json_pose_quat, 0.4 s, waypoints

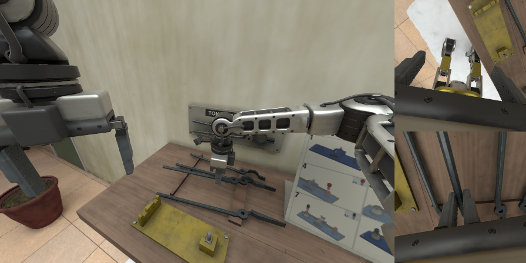R 433 -230 904, -1 0 -100, 79 -61 0, 11. L 334 73 1109, 0 0 -100, 0 -100 0, 110. Base. Camera 127 -33 1254, 85 -32 -42, -35 -94 0
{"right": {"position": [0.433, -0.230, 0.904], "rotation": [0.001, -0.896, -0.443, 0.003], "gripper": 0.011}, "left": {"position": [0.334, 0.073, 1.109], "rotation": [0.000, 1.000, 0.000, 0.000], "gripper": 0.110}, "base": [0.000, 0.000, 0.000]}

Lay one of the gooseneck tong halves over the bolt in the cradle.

{"right": {"position": [0.344, -0.110, 0.906], "rotation": [0.003, -0.913, -0.407, 0.002], "gripper": 0.000}, "left": {"position": [0.333, 0.074, 1.109]}}
